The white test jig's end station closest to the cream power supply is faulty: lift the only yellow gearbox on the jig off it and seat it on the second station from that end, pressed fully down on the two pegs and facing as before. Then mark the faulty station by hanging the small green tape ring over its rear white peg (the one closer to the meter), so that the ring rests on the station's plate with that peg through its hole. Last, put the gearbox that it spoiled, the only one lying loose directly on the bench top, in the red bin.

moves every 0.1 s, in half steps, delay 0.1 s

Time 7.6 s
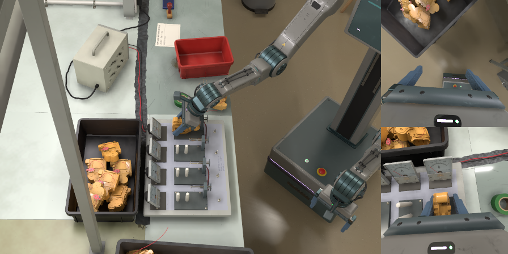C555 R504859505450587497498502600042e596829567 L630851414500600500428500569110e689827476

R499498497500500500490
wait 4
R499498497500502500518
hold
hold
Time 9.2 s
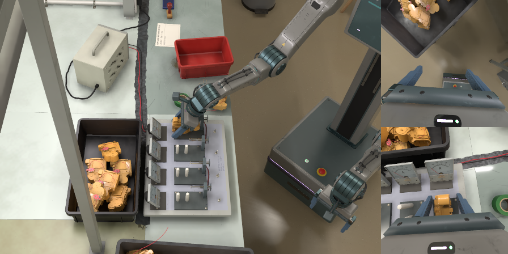C555 R502858504450587497498502600060e596827566 L629852414500600500428500569110e689827476

hold
hold
R502498501499500502460
R504498502499500502490
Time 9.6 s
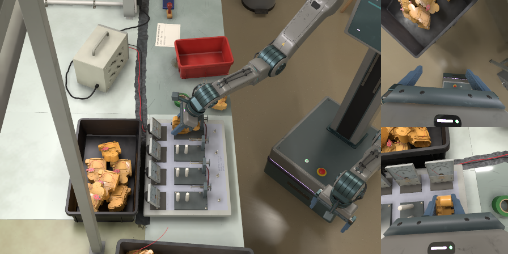C555 R502858504450587497498502600032e595827566 L630852414500600500428500569110e689827476

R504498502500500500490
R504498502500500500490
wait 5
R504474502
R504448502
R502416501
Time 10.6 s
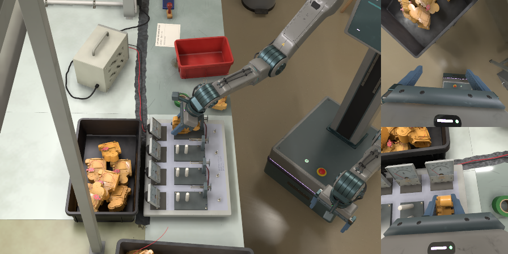C555 R502858504450587497498502600032e595827566 L629852414500600500428500569110e689828476

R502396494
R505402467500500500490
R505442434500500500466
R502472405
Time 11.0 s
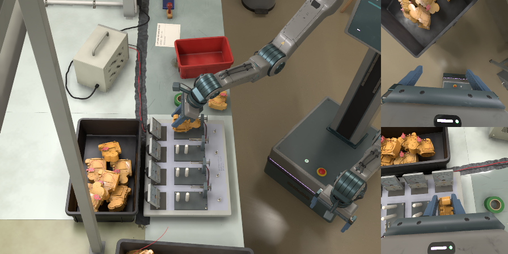C555 R502843502450587497498502600040e593820561 L630851415500600500428500569110e689827476

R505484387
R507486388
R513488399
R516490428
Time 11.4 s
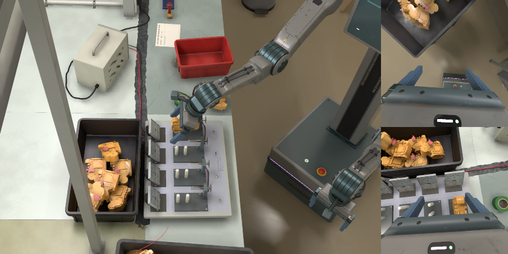C555 R501841487450587499499501600110e592807550 L629851415500600500428501569110e689827476

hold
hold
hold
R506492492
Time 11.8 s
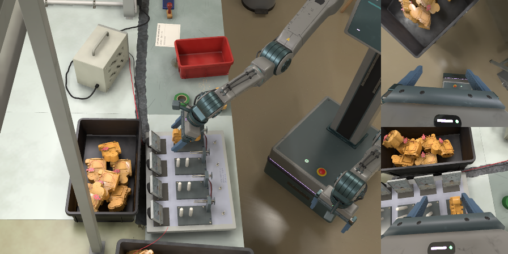C555 R502841481450587498498501600063e592804548 L630851414500600500428500569110e689827475

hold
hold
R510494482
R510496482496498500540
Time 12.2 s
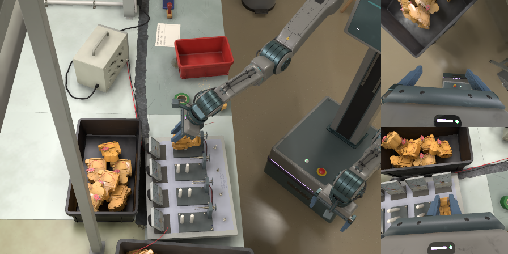C555 R502841483450586499499500600022e592804548 L629851415500600500428500569110e689827476

hold
hold
hold
R504498495
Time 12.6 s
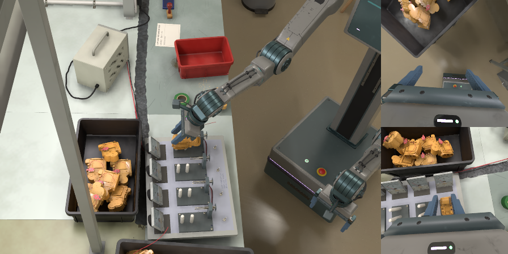C555 R503840481450586498498501600042e593804547 L630851414500600500428500569110e689827476

R500496504
R498500510
R499516513 L500496504
R502534512
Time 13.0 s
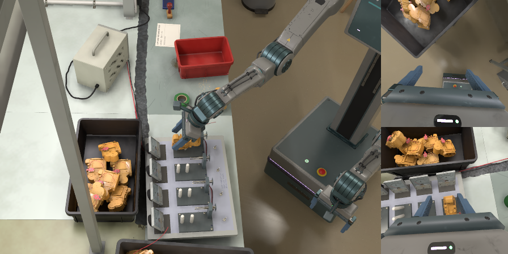C555 R503841480450586497498502600062e593804547 L629852414500600500428500569110e689827476

R502546510 L505498498
R502552510
R502550512
R502542512
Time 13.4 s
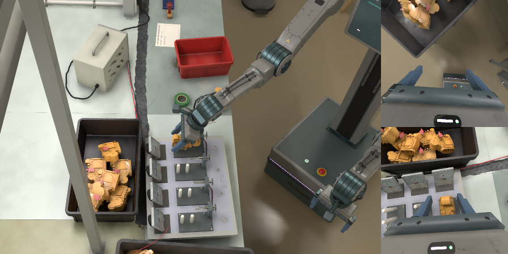C555 R502849482450586497498502600062e593808549 L630852414500600500428500569110e689828476

R500526509
hold
hold
hold
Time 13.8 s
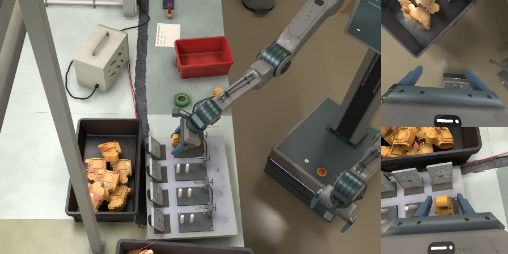C555 R502854483450586497498502600062e593809550 L630852414500600500428500569110e689828476

hold
hold
R503494503
R505494504
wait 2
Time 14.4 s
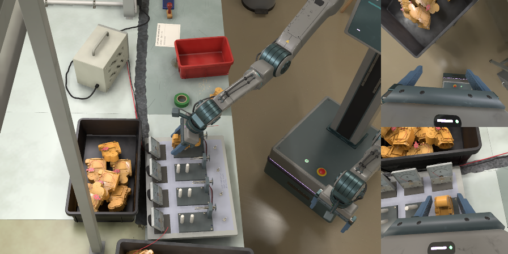C555 R502854483450586497498502600062e593809550 L630852414500600500428500569110e689828476

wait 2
R503496503500500500460
R503496503500500500460
R501496503500500500460
R501496503500500500460
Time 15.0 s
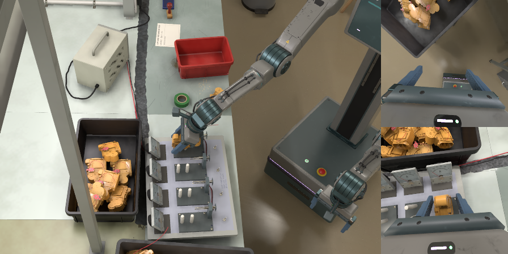C555 R503854483450587497498502600035e594809550 L630852414500600500428500569110e689828476

R501496503500500500465
hold
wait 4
R503496514
R502496529
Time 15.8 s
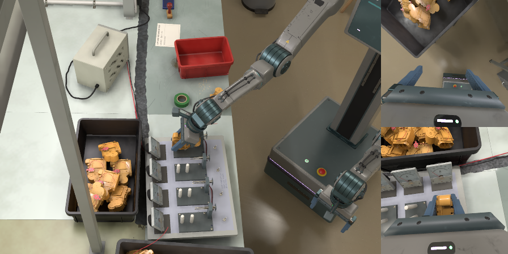C555 R502854483450587496498503600031e594810551 L630852414500600500428500569110e689828476

R503496543
R505498554
R504500561
R500502565
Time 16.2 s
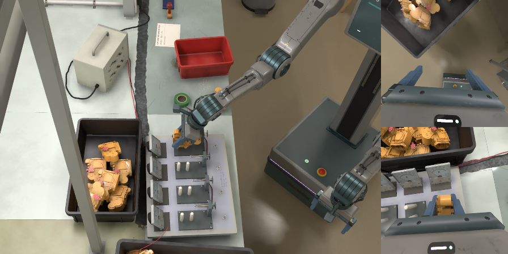C555 R503853487450587496499503600032e594815553 L630852413500600500428500569110e689828476

R496502564
R497502562
R498502556 L501496503
R499502556
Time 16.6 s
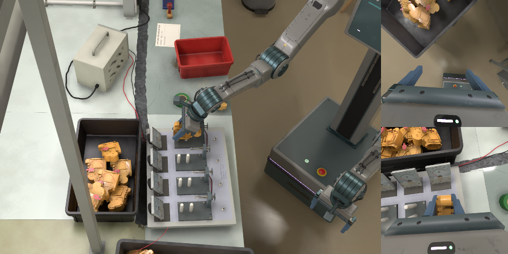C555 R503853495450587496499504600032e595821559 L630852414500600500428500569110e689828476

R498502556
R498502554
R499502543
R498502530
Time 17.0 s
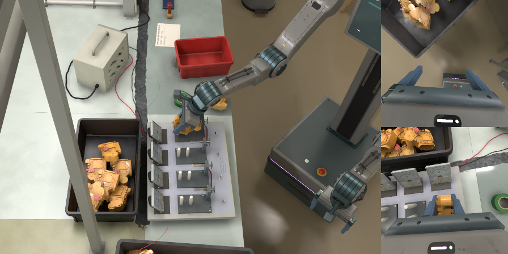C555 R503853502450587496499504600032e595826565 L630852414500600500428500569110e689828476

L500494504
hold
hold
R500498511502496501500
R502492505502492501500
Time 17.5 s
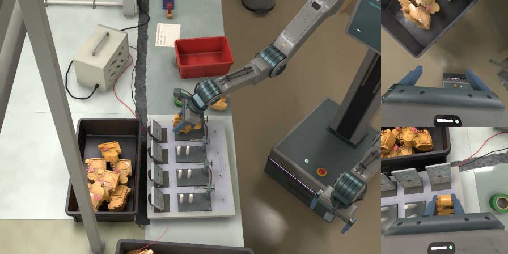C555 R503853503450587496499504600032e595827566 L630852414500600500428500569110e689828476

R503478503
R504462502502492501500
R503444503
R503432503
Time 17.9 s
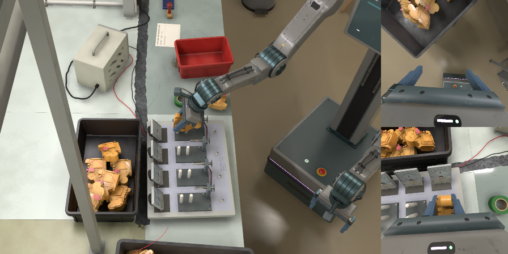C555 R504850503450586495495503600032e595827566 L629852414500600500428500569110e689828476

R501430503 L503496503
R500438504
R502464501 L501498503
hold
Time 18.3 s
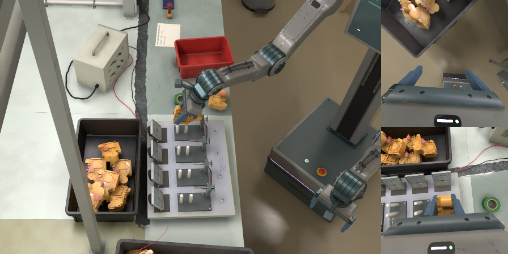C555 R504840503450586495494503600032e594824564 L630851414500600500428500569110e689827476

hold
hold
hold
R505494485501500498500
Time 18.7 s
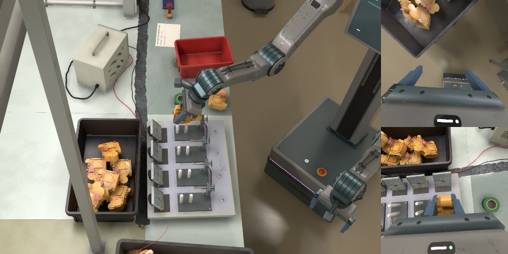C555 R504840503450586495494503600032e593823564 L629852414500600500428500569110e689827476

R506494466
R507494440502500496500 L502498501
R509496423501500494500
R509496414501498492500
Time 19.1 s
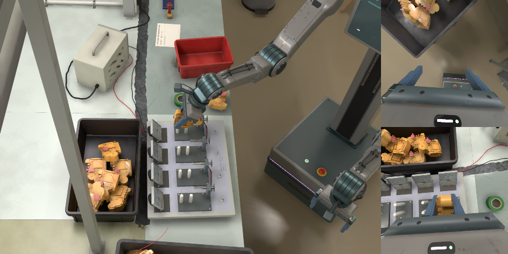C555 R504840494452588496494502600032e593817557 L630852414500600500428500569110e689827476

R511496415
R509498430501498494500
R507498449
R505498474
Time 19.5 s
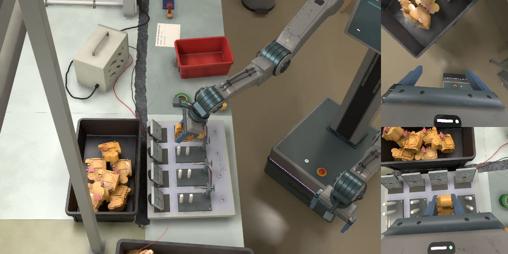C555 R505840480456590496494501600032e592804548 L630852414500600500428500569110e689828476

R505498489
hold
hold
hold
R499516502
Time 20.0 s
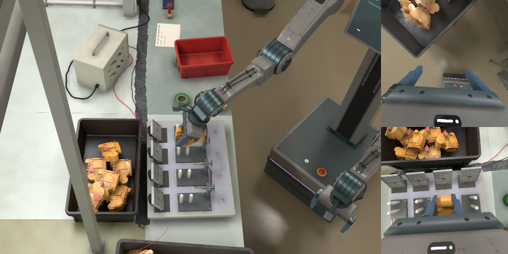C555 R506840479456590496493501600032e592802547 L630852414500600500428500569110e689828476

R497536503
R498552504
R501556503
R503556503
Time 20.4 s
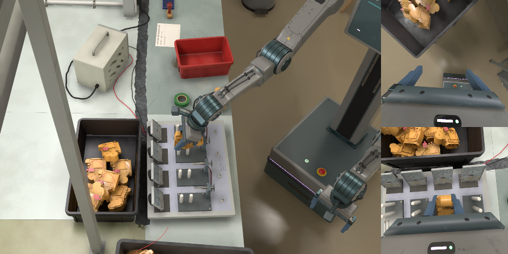C555 R505848479456590496494501600032e592802547 L630852414500600500428500569110e689828476

R503556503
R501552503
R501544503
R501526503
